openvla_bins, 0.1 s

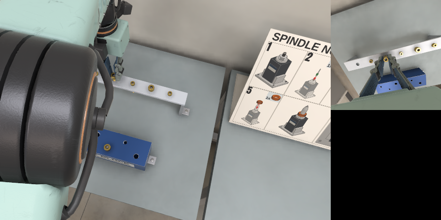R -145 -105 679, -7 42 91, 96 27 -5, 16. Base. Camera 703, 7 -41 -91

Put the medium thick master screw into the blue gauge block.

129 125 117 128 128 128 0 128 128 128
